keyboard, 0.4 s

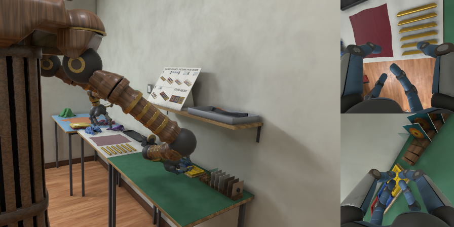R 135 548 1308, 81 41 42, -45 89 -2, 18, tips 0 -19 178, 18 0 178, 0 19 179, -19 0 178. L -517 432 1758, 12 94 32, 94 0 -34, 123, tips 0 83 179, 70 0 179, 0 -60 179, 13 0 156. Base. Camera 627, 1 17 98, 100 -5 0

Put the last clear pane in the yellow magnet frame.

R> d23 f6 s37 i13 e5 j2
